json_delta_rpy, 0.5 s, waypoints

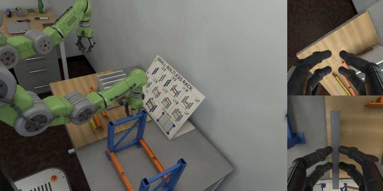R 597 -63 83, 0 1 -100, 0 100 1, 11, tips 19 -12 146, 18 14 146, -18 14 146, -18 -13 146. L 518 414 237, 0 0 -100, 84 -55 0, 14, tips 18 15 147, 18 -15 147, -18 -14 147, -18 15 146. Base. Camera 176 -666 872, 46 60 -65, 85 -51 13

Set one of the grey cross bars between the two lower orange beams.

{"right": {"position": {"x": -21.2, "y": -42.2, "z": 147.8}, "rotation": {"roll": -0.1, "pitch": 0.3, "yaw": 0.0}, "grip": 0.00, "thumb": {"thumb_x": 0.0, "thumb_y": 12.4, "thumb_z": -5.4}, "index": {"index_x": 0.0, "index_y": -18.2, "index_z": -7.9}, "middle": {"middle_x": 0.0, "middle_y": -17.5, "middle_z": -7.6}, "ring": {"ring_x": 0.0, "ring_y": 17.3, "ring_z": -8.0}}, "left": {"position": {"x": -0.2, "y": 0.0, "z": 0.1}, "thumb": {"thumb_x": 0.0, "thumb_y": -0.1, "thumb_z": 0.0}, "index": {"index_x": 0.0, "index_y": 0.2, "index_z": -0.3}, "middle": {"middle_x": 0.0, "middle_y": -0.1, "middle_z": -0.3}, "ring": {"ring_x": 0.0, "ring_y": -0.3, "ring_z": 0.0}}}
